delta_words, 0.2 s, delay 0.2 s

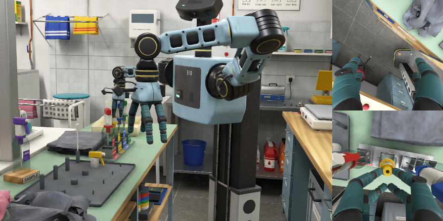R -246 389 2187, -8 100 2, -1 -2 100, 17, tips 19 -17 131, 19 16 132, -19 7 128, -19 -8 128. L -46 237 1070, 0 100 0, -43 0 90, 112, tips 19 66 131, 19 -66 131, -19 -66 131, -19 66 131. Base. Camera 599, 0 16 99, 100 -2 0

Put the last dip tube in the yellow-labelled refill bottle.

R left 13 up 65 near 18 open 35t500482500i500518499m500524502r500476502 L right 0 B500500500
